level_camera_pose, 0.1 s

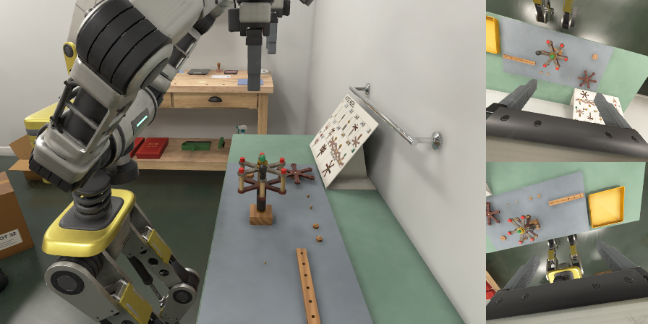R 21 115 588, 0 100 0, -4 0 -100, 110. L 76 98 911, 0 100 0, 3 0 100, 110. Base. Camera 1386, 0 44 90, 100 0 0
R505529397500600500496500400110 L519524478500600500503500600110 B500500500

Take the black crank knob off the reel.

R505531397498600503494502400110 L519526477500600500508500600110
